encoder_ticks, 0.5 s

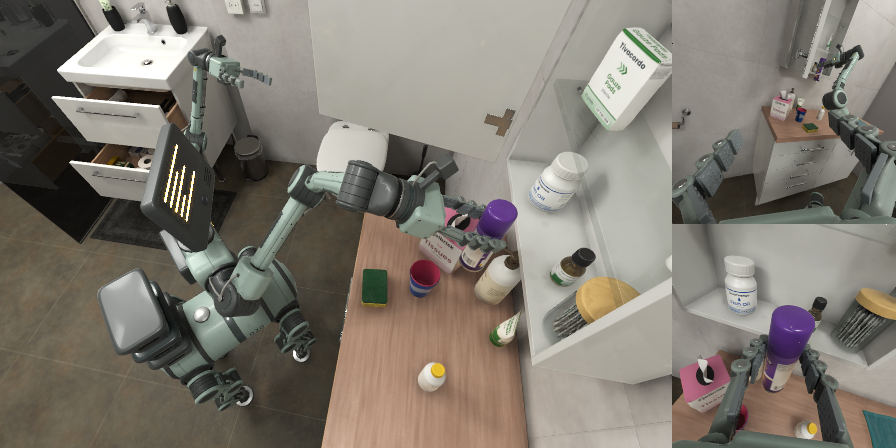R joints 125 -9 49 82 104 90 -42, 486 -551 1381, 70 -57 -43, -63 -78 0, 46. L joints 63 61 0 101 -50 78 9, 454 252 1272, 34 -94 -7, -83 -34 44, 116. Torso joints 278. Camera 109 -668 1860, 31 48 -82, 81 -59 -4
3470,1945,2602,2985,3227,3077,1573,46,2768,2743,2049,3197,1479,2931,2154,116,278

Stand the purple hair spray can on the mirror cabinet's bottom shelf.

3520,1982,2576,2793,3197,3052,1729,33,2769,2743,2049,3197,1479,2932,2154,116,278
